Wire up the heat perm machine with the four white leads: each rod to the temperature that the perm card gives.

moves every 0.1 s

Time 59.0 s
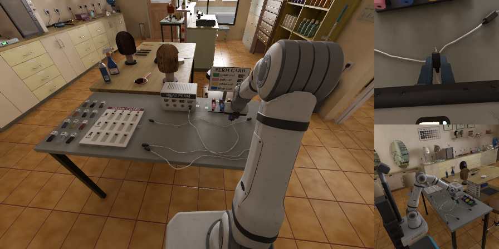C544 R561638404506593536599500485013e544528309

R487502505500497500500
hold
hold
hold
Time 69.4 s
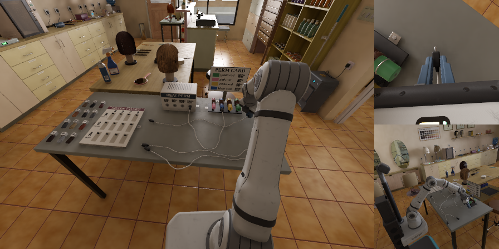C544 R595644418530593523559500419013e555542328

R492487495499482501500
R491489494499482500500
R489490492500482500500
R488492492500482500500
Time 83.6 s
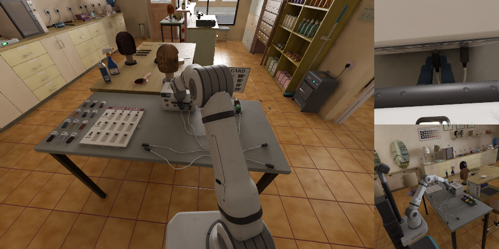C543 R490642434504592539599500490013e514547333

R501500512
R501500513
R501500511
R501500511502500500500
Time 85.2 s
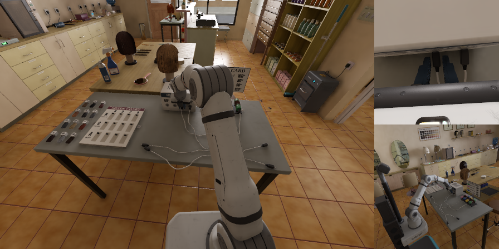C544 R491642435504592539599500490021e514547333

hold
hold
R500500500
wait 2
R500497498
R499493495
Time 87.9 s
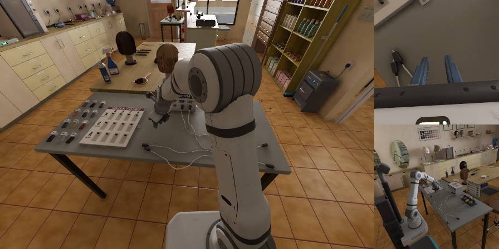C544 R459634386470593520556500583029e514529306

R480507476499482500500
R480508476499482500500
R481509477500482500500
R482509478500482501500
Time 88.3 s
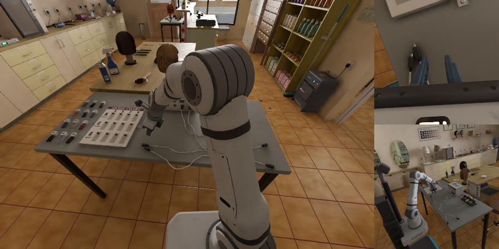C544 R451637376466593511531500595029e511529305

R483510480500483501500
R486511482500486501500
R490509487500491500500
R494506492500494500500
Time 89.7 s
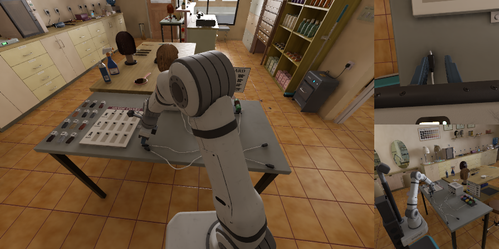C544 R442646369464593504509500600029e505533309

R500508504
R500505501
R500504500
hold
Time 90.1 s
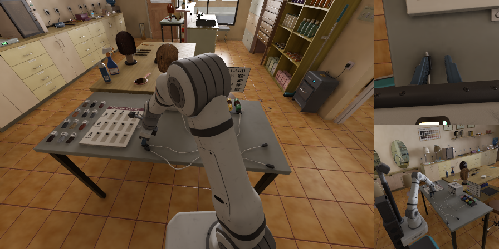C544 R442649370464593504510500600029e504534310

hold
R500501503
R501501506
R501500510
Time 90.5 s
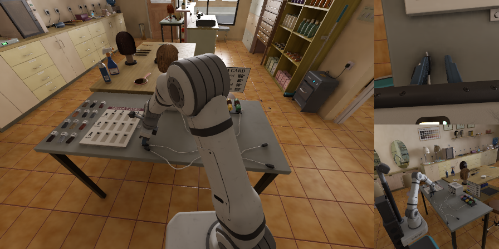C543 R442649371464593504510500600029e504534311

R502498511
R502493504
R502487495
R502485489
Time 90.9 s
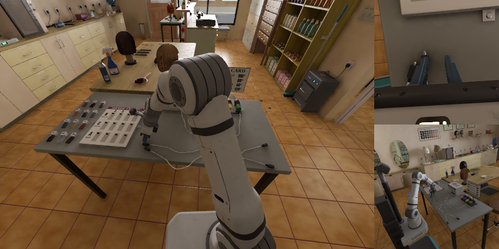C544 R443646373464593504510500600029e505534311

R503488487
R502494491
R501498496
hold
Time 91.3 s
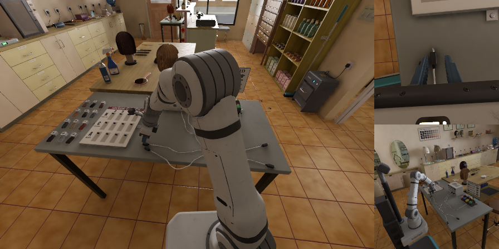C544 R444643369464593504510500600029e507531307

hold
R499503503500502500500
R497508506
R497512507500502500500
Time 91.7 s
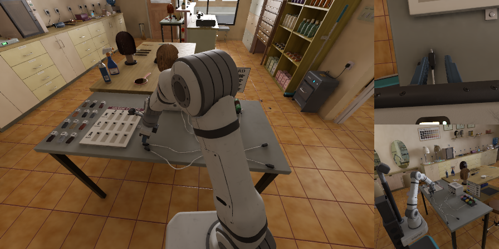C544 R444644370464593504511500599029e506532308

R497512506500502500500
R498509504
R499506501
hold
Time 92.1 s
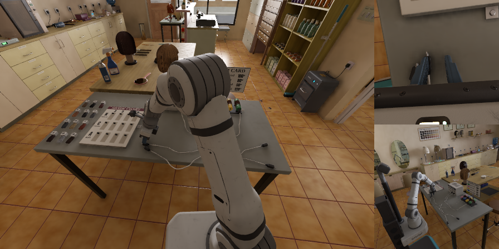C544 R443649372464593505513500599029e504534311

hold
hold
R501501503
R501500505
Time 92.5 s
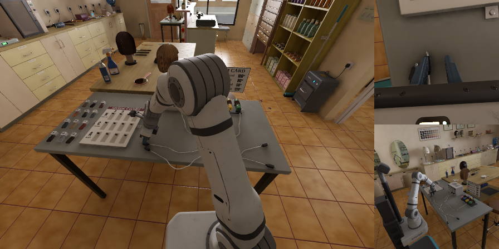C544 R443649373464593505513500599029e504534311

R501498506
R501495505
R501491499
R502488492
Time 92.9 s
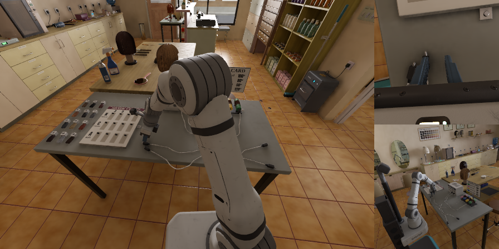C544 R443647374464593505513500599029e505534311

R502488487
R503491487
R501495493
R501498497
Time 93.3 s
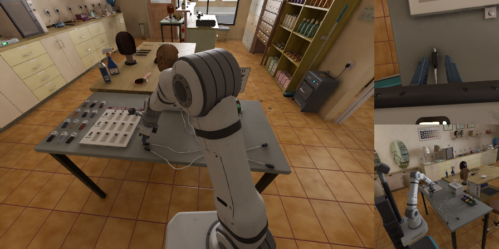C544 R444643369464593505513500599029e507531307

hold
hold
R500505500500501500495
R500511499500502500500
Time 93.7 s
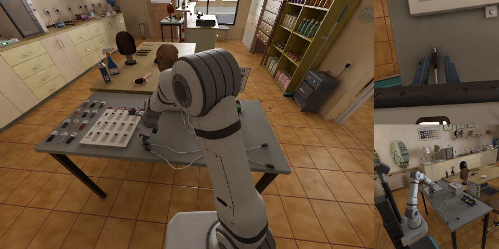C544 R444644369464593505514500599025e507531307

R500516499500502500500
R500518499500502500500
R500515499
R500510500
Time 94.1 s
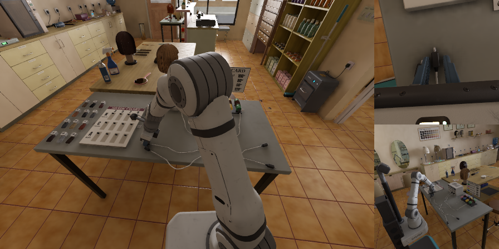C544 R444651369464593506516500599024e505533309

hold
R500502500
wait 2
R500499499500500500476
R500499498
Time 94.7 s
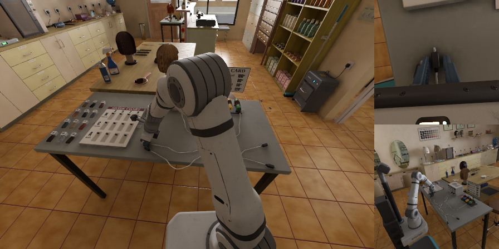C544 R444652368464593506516500599024e504534310

hold
R500500499
hold
hold
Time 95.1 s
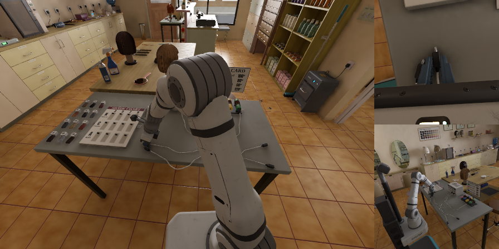C544 R444652368464593506516500599013e504533310

R500497501500501500500
R501492502500502500500
R504486506500506500500
R506482510500510500500
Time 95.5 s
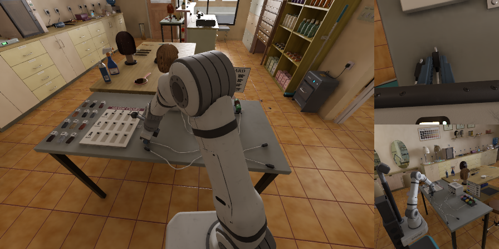C544 R445648370465593508522500597013e506532308

R509481514500514499500
R512482518500517499500
R515484521500519499500
R516487522499519499500
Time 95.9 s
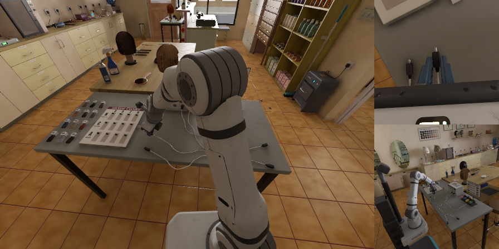C544 R451640378469594516546500589013e509530306

R516491523499519499500
R516493524500519500500
R516494525501519500500
R517496525500519500500
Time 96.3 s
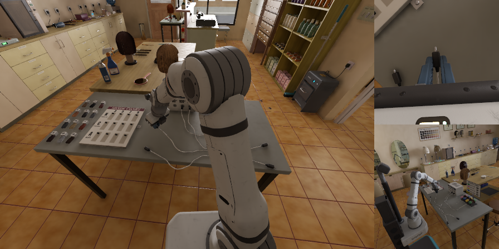C544 R457637388475594524569500572013e511530308

R516498525500519499500
R517498525500519499500
R516498525501518500500
R516500525501518500500
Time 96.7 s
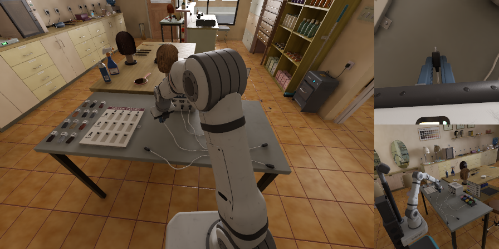C544 R464637399483594530586500551013e511532312

R515501526500519500500
R514502526500519500500
R513503526501519500500
R513503526501519500500
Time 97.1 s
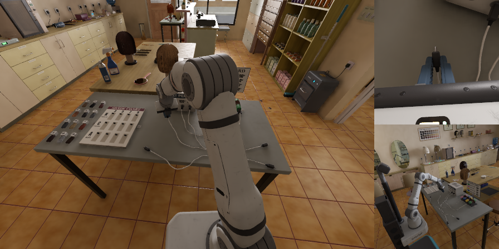C544 R470638409490594533596500528013e510536318

R513504526501519500500
R512505526502519500500
R510505526502517500500
R509505526501515500500
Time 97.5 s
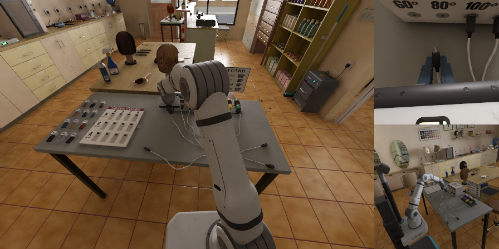C544 R475640422501593536600500499013e509542325

R508506524501511500500
R505506520501507500500
R503503514
R501502508
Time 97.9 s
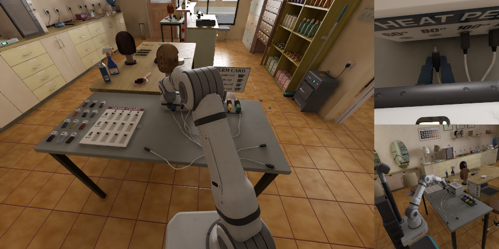C544 R477642429504593536599500490013e508548331

R501501503
R500500501
R500499500
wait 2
R500499502
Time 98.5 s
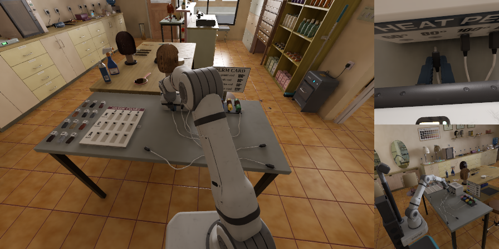C544 R477642430504593536599500490013e508548332

R501498505
R502498507
R502498509
R501498509
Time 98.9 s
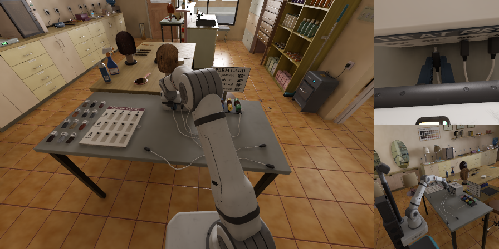C544 R477641433504593536599500490013e508550333

R501500508
R501500507
R501499508
R501499509
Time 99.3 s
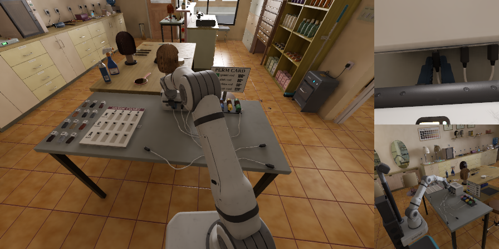C544 R478642435504593536599500490013e508552335

R501499510
R501499509
R501499510
hold
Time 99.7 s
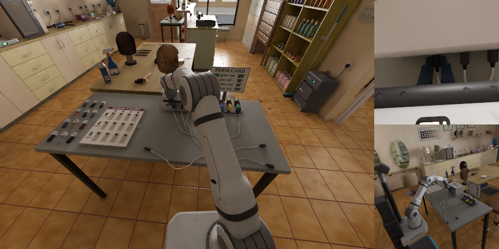C543 R478642437504594534599500489013e508553337

hold
R501499507
R501499504
R500499502
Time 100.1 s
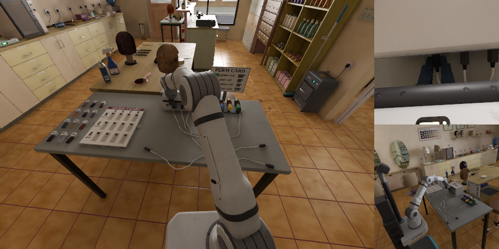C544 R478642436504594535599500490013e508553336

R500499499
hold
hold
R500499499500500500516
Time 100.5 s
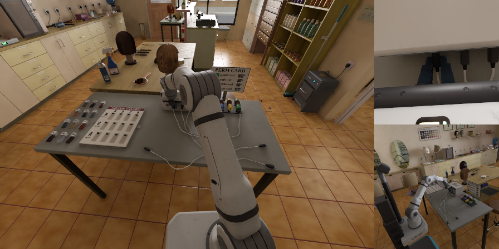C544 R478642436504593536599500490013e508552335

hold
hold
hold
hold
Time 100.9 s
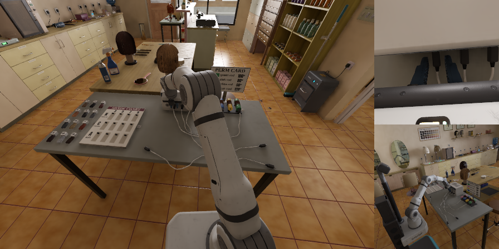C544 R478641436504593536599500490029e508552335

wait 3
R500497498
R500493495
R503488488500502500500
R508484481500504500500
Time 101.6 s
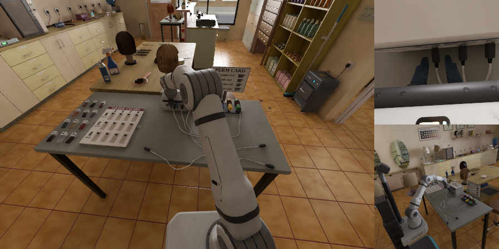C544 R478639433504593536599500489029e509549333

R516484473500506500500
R525485468499509500500
R535489466499513501500
R542492467499515500500
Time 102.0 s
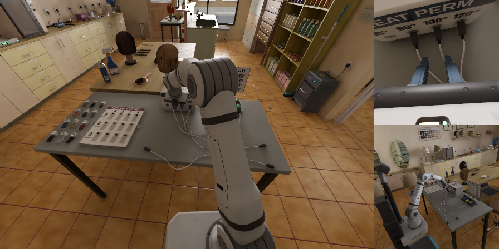C544 R486633423508593535598500479029e514538322

R545495469499516500500
R546497472499516500500
R548498473499516500500
R549499474498516500500
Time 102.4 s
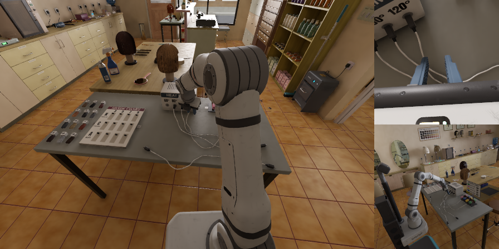C544 R508632408516594531589501454029e522531313

R549500474499516500500
R549501475499516500500
R550501475499516500500
R550502477499516500500
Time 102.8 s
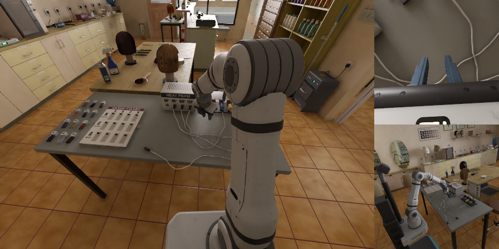C544 R529632398522594525575500434029e529526306

R550502477500515500500
R550503477500515500500
R550504477500516499500
R549505477500516499500
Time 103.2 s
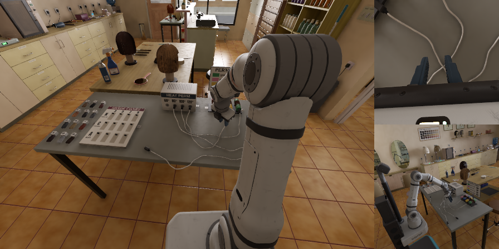C544 R551633388527594520558501419029e536524301

R549505478500516499500
R550505478500516499500
R550507478500515499500
R550508478500515499500
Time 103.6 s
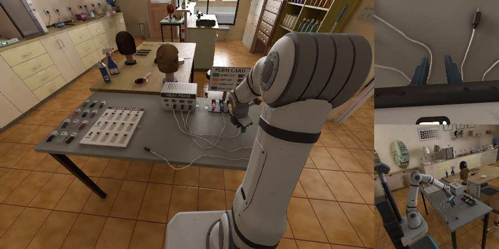C544 R572636378531594513538500407029e542523299

R548509478500515499500
R545511479500515499500
R539511482500513499500
R531511485500510499500
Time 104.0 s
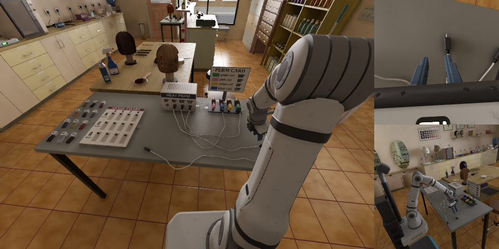C544 R591641370534594506517500402029e549524300

R521508490500507499500
R512505494
R505502498
hold
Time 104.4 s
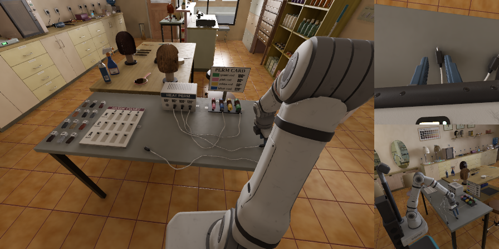C544 R597643367535594504511500401029e551525301

R500500500500501500500
hold
hold
R500502499500497500500
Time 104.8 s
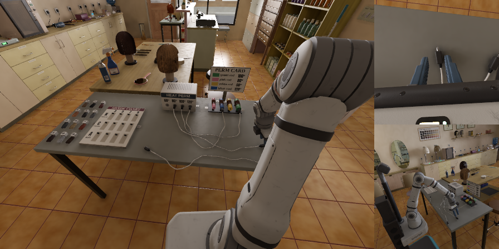C544 R598643367535594504510500401029e551525302

R500506498500495500500
R500511497500495500500
R500514497500495500500
R500514498500496500500
